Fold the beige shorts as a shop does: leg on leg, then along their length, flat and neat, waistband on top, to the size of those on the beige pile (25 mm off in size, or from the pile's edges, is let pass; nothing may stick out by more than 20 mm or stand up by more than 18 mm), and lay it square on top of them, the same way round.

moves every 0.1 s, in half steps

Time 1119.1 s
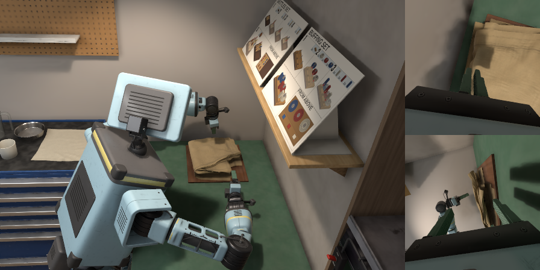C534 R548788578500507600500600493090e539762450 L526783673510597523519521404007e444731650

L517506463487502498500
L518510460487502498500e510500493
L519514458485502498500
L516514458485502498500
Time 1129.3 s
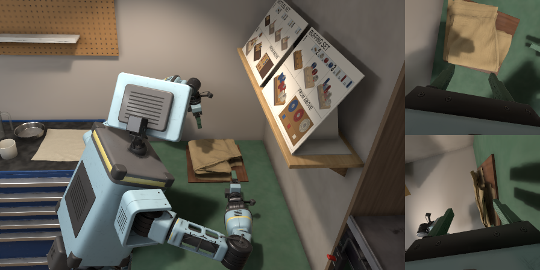C534 R548788578500507600500600493090e539762450 L504749640517599502516499401070e423718656

L510532472497500500471
L510536472497500500464
L511538471
L511542468497502503473e514508498
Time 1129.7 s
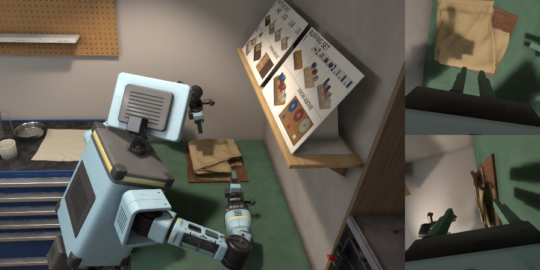C534 R548788578500507600500600493090e539762450 L506757634517599501516498401020e426721656

L511546468496502501500e514508498
L513548469
L511552471497500500500
L510552472
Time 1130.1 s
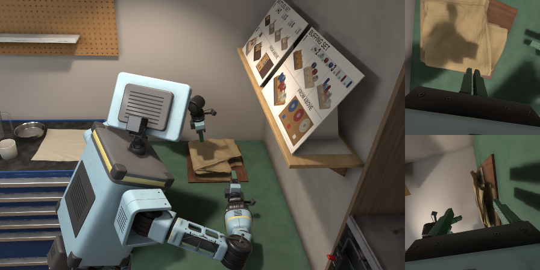C534 R548788578500507600500600493090e539762450 L508768628516599499515496401006e429724656

L510552472499500501500
L510552475
L508554476497500500500
L508552479e510516499
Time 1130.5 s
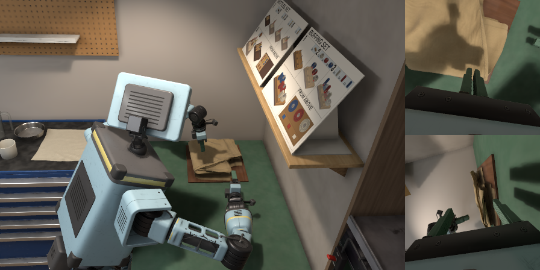C534 R548788578500507600500600493090e539762450 L510780622515599498516495401006e432729655

L505552482
L506546486500502500500
L505544487
L503542492
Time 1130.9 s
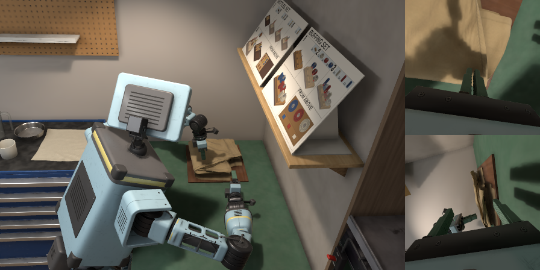C534 R548787578500507600500600493090e539762450 L511789619515599497515495401006e435733655

L502538493
L503534494
L503530494
L502524496
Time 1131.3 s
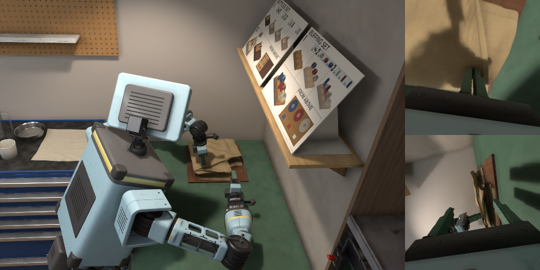C534 R548788578500507600500600493090e539762450 L512797618515599498515495401006e436736655

L500516494
L500508492
L502502490
L502502490
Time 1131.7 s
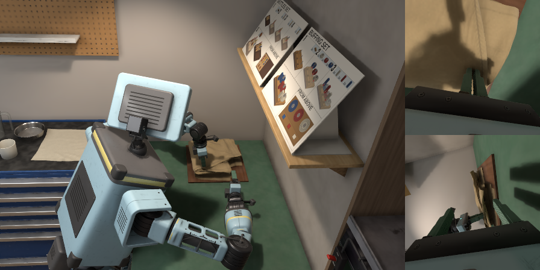C534 R548788578500507600500600493090e539762450 L512799616515599498515495401006e437737654

L502502490e506494497
L502502490
L500504492
L500506494
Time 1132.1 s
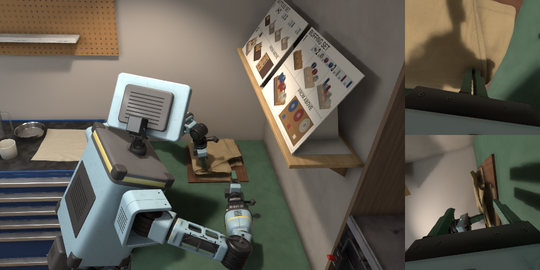C534 R548788578500507600500600493090e539762450 L512799615515599498515496401006e438737654

L502504496
L500504497
hold
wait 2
L501490499
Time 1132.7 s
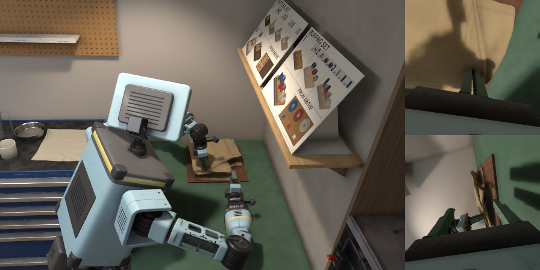C534 R548788578500507600500600493090e539762450 L513799615515599498515496401006e439737654

L503476500
L506468503
L508464509
L516470515
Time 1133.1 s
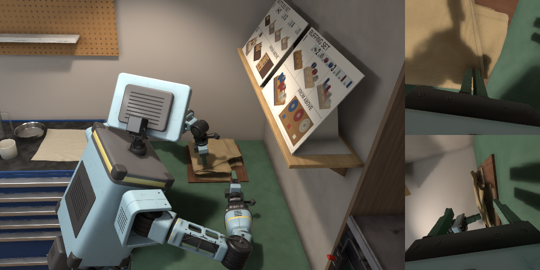C534 R548788578500507600500600493090e539762450 L514793615515599498515495401006e439734653

L524478521
L537484529
L545488538e522492488
L550498541e529496484
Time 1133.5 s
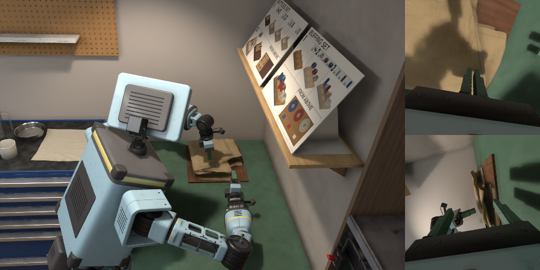C534 R548787578500507600500600493090e539762450 L521789621515599497515495401006e442733652

L550504541e531500483
L542512535
L534514529
L520524517
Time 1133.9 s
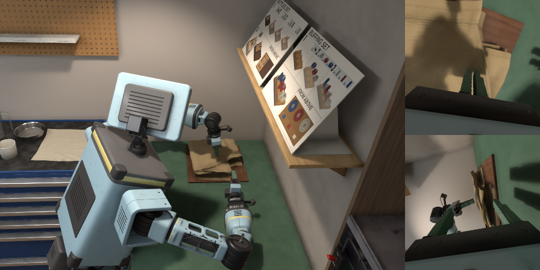C534 R548788578500507600500600493090e539762450 L530790628515599497515495401006e448734648

L511528506
L504532504
L501530501
L501520499
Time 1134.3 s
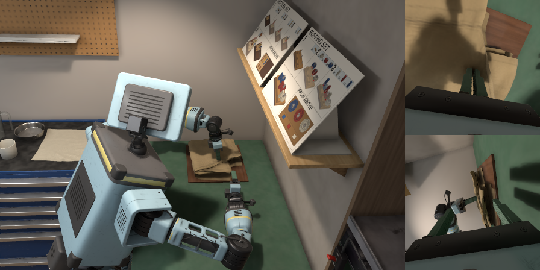C534 R548788578500507600500600493090e539762450 L532797630515599497515495401006e449738648

L502508493
L502504490
L502502490
L502502490
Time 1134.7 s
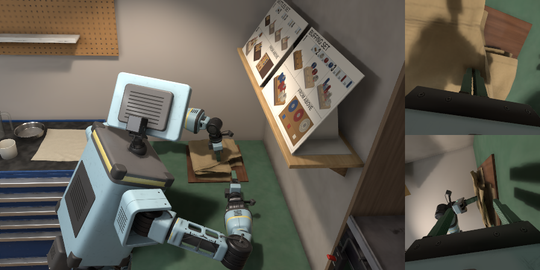C534 R548788578500507600500600493090e539762450 L532799629515599497515495401006e450738647

L502502490
L502504490
L500506492
hold
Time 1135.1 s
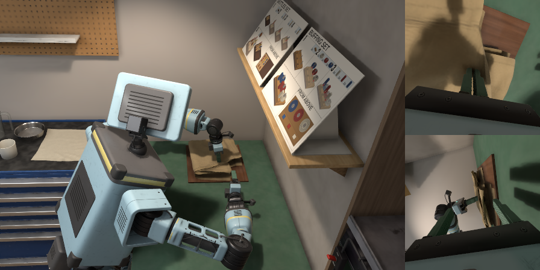C534 R548788578500507600500600493090e539762450 L532799627515599498515495401005e450738647

hold
L500504500499500501500
hold
hold
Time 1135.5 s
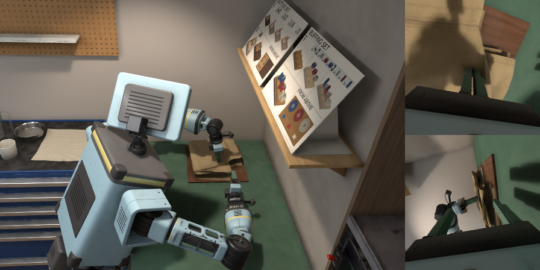C534 R548788578500507600500600493090e539762450 L532799627515599497515495401005e450738647

L501490499
L503478500
L506468503
L510464508
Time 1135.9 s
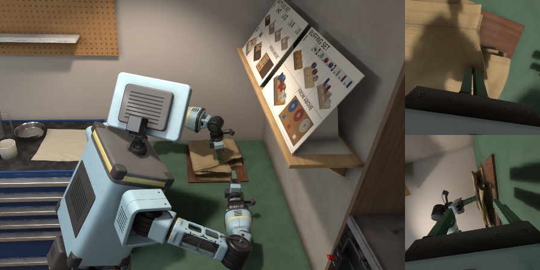C534 R548788578500507600500600493090e539762450 L533794627515599497515495401006e451737646

L516470515
L524478521500500497500
L535484527502500496500e519490485
L546488536502500493500e524494481
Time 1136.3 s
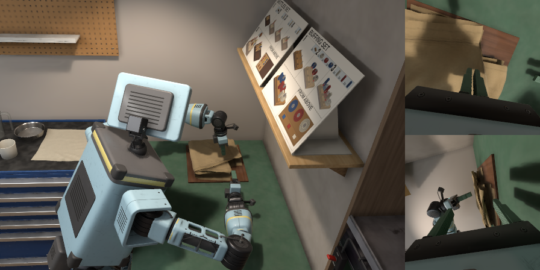C534 R548788578500507600500600493090e539762450 L540789632517599497515495401006e454735644

L552494539503500492500e528502477
L553498541502500490500e531504475
L553504538500500492500
L551508538502500493500
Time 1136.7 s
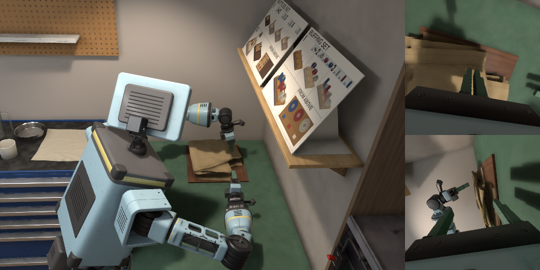C534 R548787578500507600500600493090e539762450 L551789641523597498514494401006e461735638

L540514529
L526518520502500496500
L515526511
L508534506
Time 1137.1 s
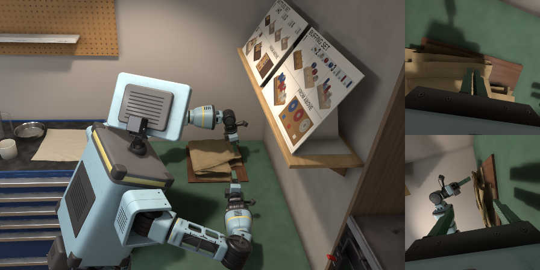C534 R548788578500507600500600493090e539762450 L556794645525597499514495401006e466739632

L506534503
L503532500
L500520497
L500508494
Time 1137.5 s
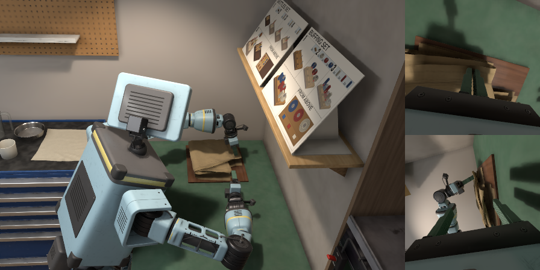C534 R548788578500507600500600493090e539762450 L556799645525597499514495401006e467742631

L500504492
L502504490
L502502490
L502502487
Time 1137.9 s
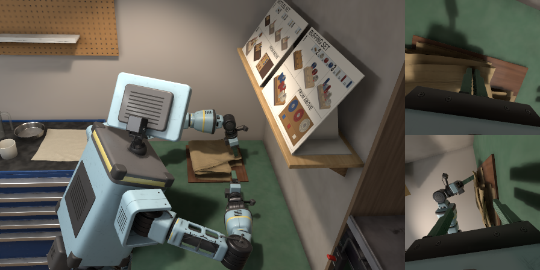C534 R548788578500507600500600493090e539762450 L557800643525597499514495401006e467742631

L502504490
L502506493
hold
hold
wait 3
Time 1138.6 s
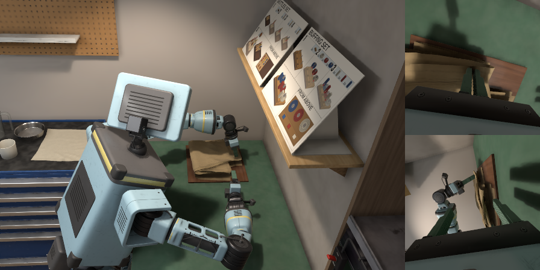C534 R548788578500507600500600493090e539762450 L557800642525597499515496401006e467742631

L500494497
L497482497
L494470500
L491464505
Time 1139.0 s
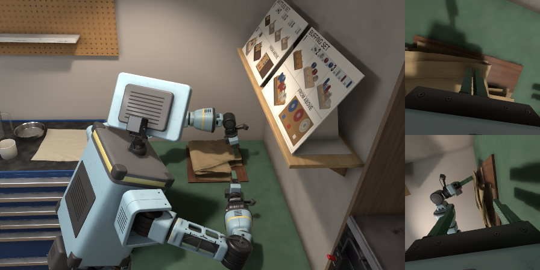C534 R548788578500507600500600493090e539762450 L556795642525597499514495401006e467741632

L488464508e488472514
L485468508e489476515
L483474510
L477484513
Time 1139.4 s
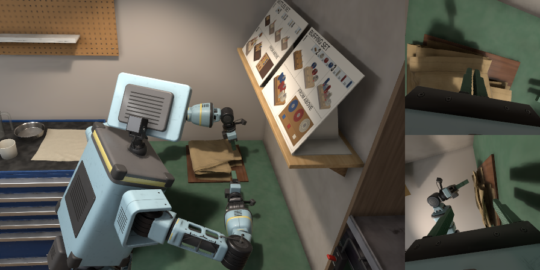C534 R548788578500507600500600493090e539762450 L553789644525597499514495401006e463736636

L471488518501498501500
L461492522503498503500
L452494527504498504500
L446496530505498506500
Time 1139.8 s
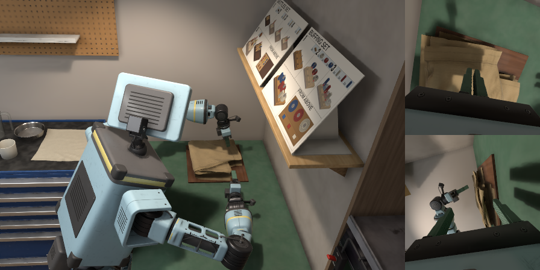C534 R548788578500507600500600493090e539762450 L544787649523597502516498401006e456735643

L445496531505500506500
L445496531505500506500
L445500531505498506500e455490528
L445502531505498506500e451490526
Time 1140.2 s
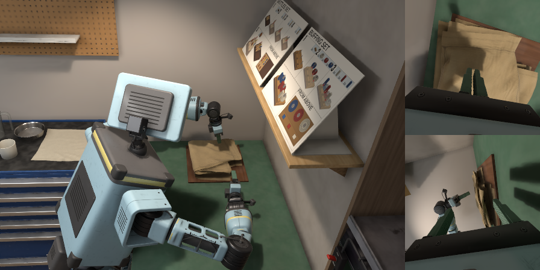C534 R548788578500507600500600493090e539762450 L531787656519598506517503401006e446733649

L443504530504498504500e451496526
L445504531504498504500e451498523
L449506530505500506500
L453506526504500504500
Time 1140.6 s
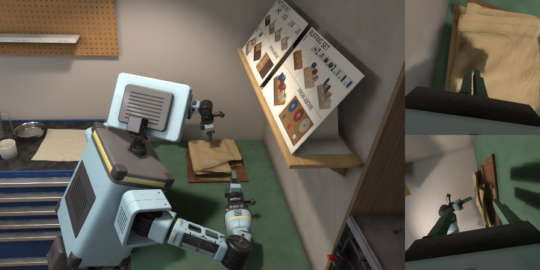C534 R548787578500507600500600493090e539762450 L520788662516598510517507402006e436733655

L461508522503500503500
L468510518
L478514512501500501500
L485520508
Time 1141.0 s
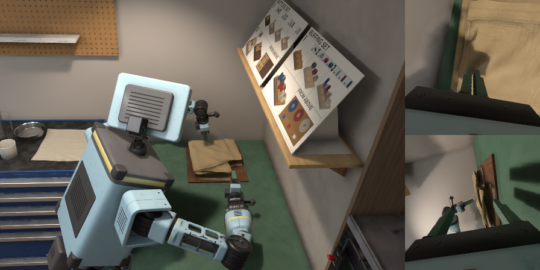C534 R548788578500507600500600493090e539762450 L514790666515598511517509402006e429734657

L488528505
L491532505
L496530504
L499528501
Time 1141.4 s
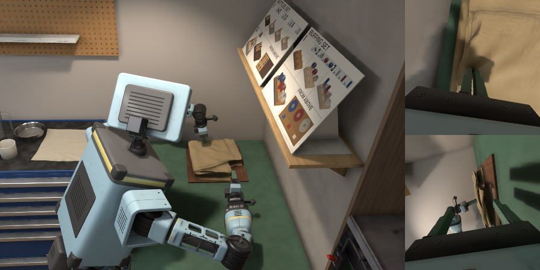C534 R548788578500507600500600493090e539762450 L512797667514598511517509402006e428737658

L500522500
L500516500
hold
hold
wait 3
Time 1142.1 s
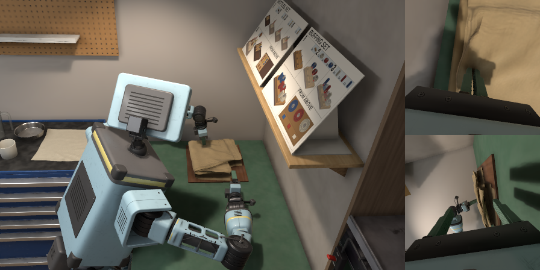C534 R548788578500507600500600493090e539762450 L512799667515598511517509402005e428738658

R500500500
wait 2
L497490500
L497474500e497480500
L497462500
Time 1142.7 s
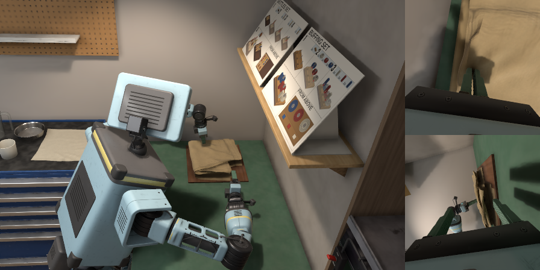C534 R548787578500507600500600493090e539762450 L512795667514598511517509402006e427736658

L493458498
L478464496500500503500
L463470495
L452490492498500504500
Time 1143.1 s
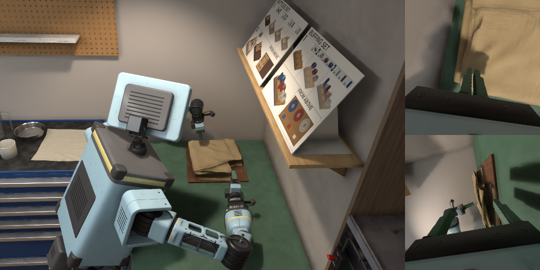C534 R548788578500507600500600493090e539762450 L506788666513598511517509402006e423733659

L451512491500500506500
L466528493
L485538498499500501500
L497538500
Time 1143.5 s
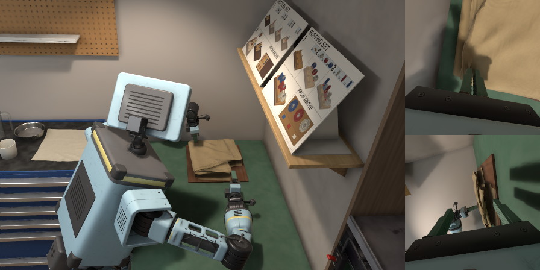C534 R548788578500507600500600493090e539762450 L500795664511599511517509402006e417735660

L500534500
L500526500
L500518500
hold
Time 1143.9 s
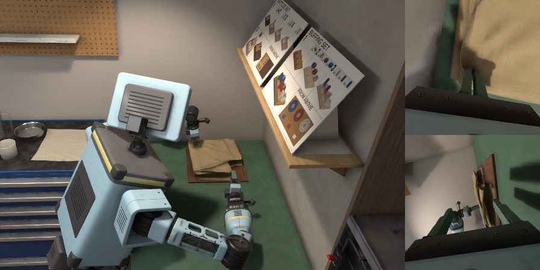C534 R548787578500507600500600493090e539762450 L500799664511599511517509402006e418737660

hold
hold
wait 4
L500492500
L500478500
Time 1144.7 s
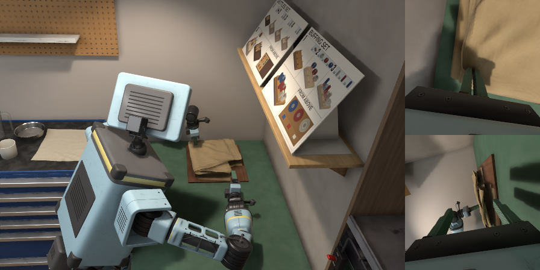C534 R548788578500507600500600493090e539762450 L500797664511599511517509402006e418737660

L501466499e497480500
L500458497
L500450494
L500446492500500500514
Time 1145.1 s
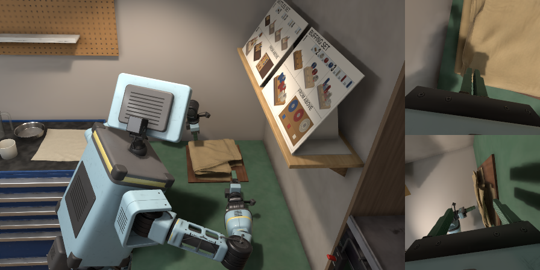C534 R548787578500507600500600493090e539762449 L500788664511599510517508402008e417733660

L501444483499500499500
L503442476497500497525
L503440468494500497500
L505438463496500496526
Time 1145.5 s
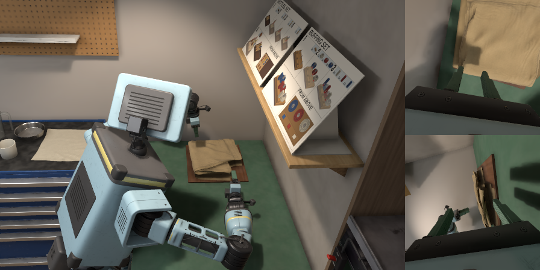C534 R548787578500507600500600493090e539762449 L500775658514599508517505402047e417730660

L505438463496500496500e506470495
L504438466494500497526
L503440470
L503442473499502499526
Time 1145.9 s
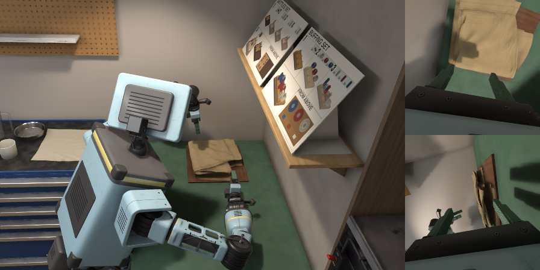C534 R548788578500507600500600493090e539762450 L501762651516599505517502401087e418724659

L504444475497502497500
L504446478497500497516
L502454482
L502460482
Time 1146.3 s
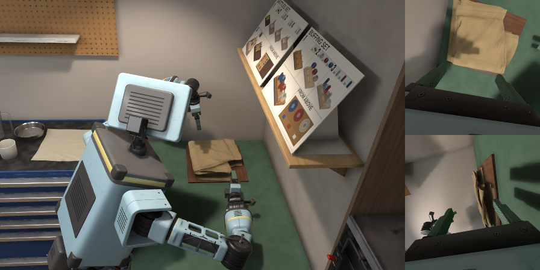C534 R548788578500507600500600493090e539762450 L502750646517598504516501401110e421720657

L502466485499500501500
L501472489497500500500
L500484494
hold
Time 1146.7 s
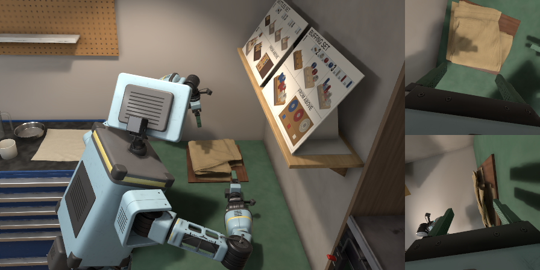C534 R548788578500507600500600493090e539762450 L502745644518598503516500401110e422718656

hold
L497506503497492497500
L494512505495484494493e483502505
L493516507492480494500
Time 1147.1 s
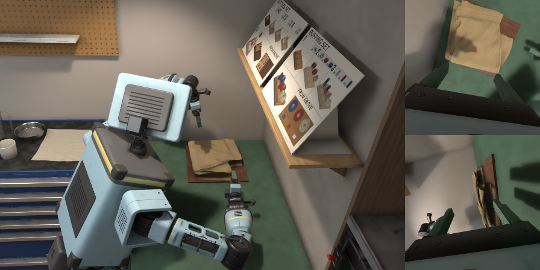C534 R548787578500507600500600493090e539762450 L501747645520598502524497403103e420718657

L491516508492478494493
L490520509490478492500
L490520509490476492493
L488522511490476492500
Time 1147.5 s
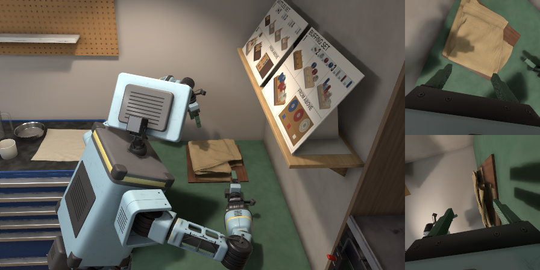C534 R548788578500507600500600493090e539762450 L499751646525597499540489409089e415721659

L488526511490474492492
L487528512490474492500
L485528513489474491493
L487530515489472491500
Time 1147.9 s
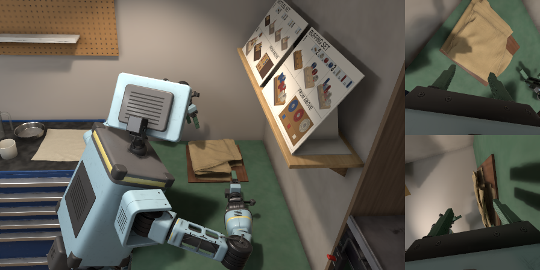C534 R548788578500507600500600493090e539762450 L496758649531595497557479420074e408726660

L487532515489472491493
L487532515489472491500
L485534513488470489493
L485534513488470489500
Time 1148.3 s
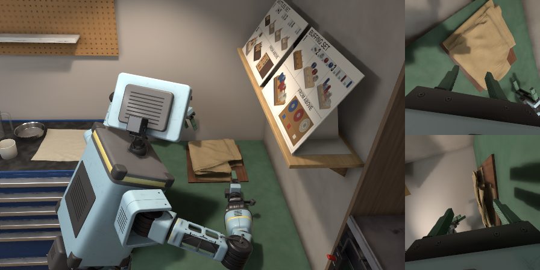C534 R548788578500507600500600493090e539762450 L493765653538592497571469437060e399730661

L485534516489470491493
L485534516489472491500
L485534516489472491493
L482536516489470491500
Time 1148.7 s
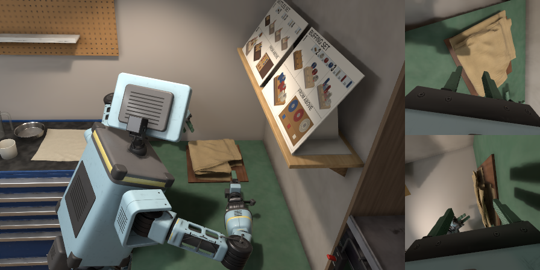C534 R548788578500507600500600493090e539762450 L490772656544590499581460457046e391735661

L484534515489472491500
L487534515489472491500
L491534514489472491500
L492532512489474491500
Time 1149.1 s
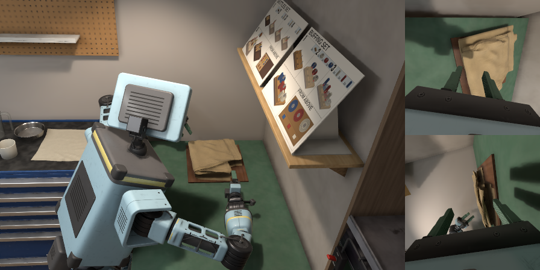C534 R548788578500507600500600493090e539762450 L487779659549587502585452476046e384738659

L495532510489476491500
L498530510490476492500
L502528509490476492500
L504526507490476492500
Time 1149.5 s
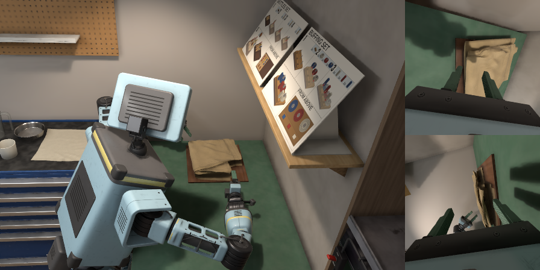C534 R548788578500507600500600493090e539762450 L487786662554584506584446498046e381739659

L504526504492478494500
L504522504492480494500
L507520505495482494500
L507516505496490496500
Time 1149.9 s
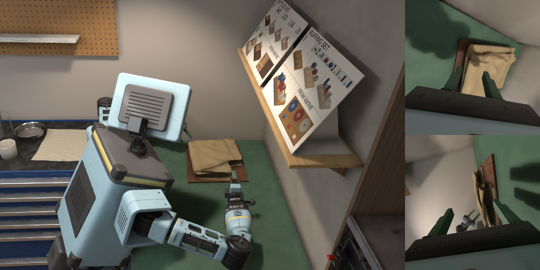C534 R548788578500507600500600493090e539762450 L488791663557582510581442513046e381740659

L506516503
L504508502500500500500
hold
L500500500
hold
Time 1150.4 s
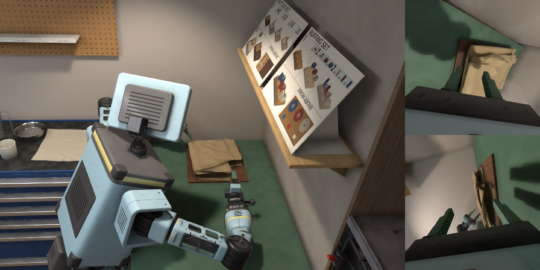C534 R548788578500507600500600493090e539762450 L489793663557582510581442514046e381741659

hold
L503502500e503494503
L504506502e507492502
L508510503
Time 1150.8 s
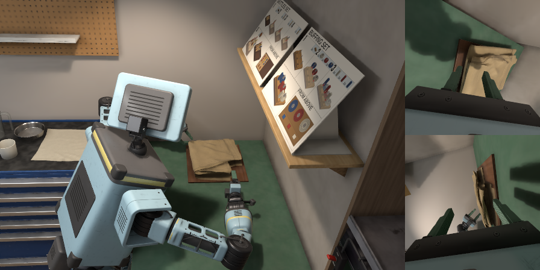C534 R548787578500507600500600493090e539762450 L489794663557582510581442513046e382740659

L511516503
L511518503
L511516503
L511516503
